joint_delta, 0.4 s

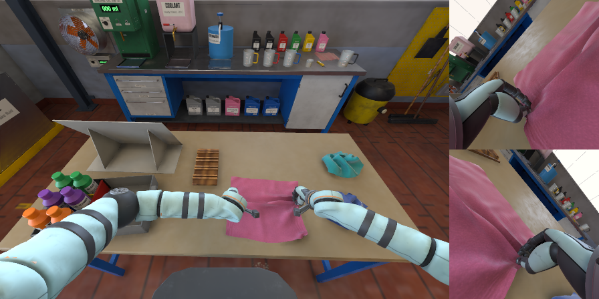R joints 16 58 -46 109 34 -62 77, 407 -288 861, 0 0 -100, 100 1 0, 0, tips 12 37 102, 18 45 104, 5 46 104. L joints 52 16 -83 90 42 -95 122, 401 -34 862, 0 0 -100, -100 1 0, 0, tips 12 -39 102, 18 -48 105, 4 -38 100. Torso joints 372. Base. Head 0 45. Camera 83 -1 1505, 69 0 -72, 0 -100 0

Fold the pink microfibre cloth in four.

R502506503510511491502500t505529482i499480490m500490495 L501502507508508487502500t506472482i498523488m500502499 B500500500
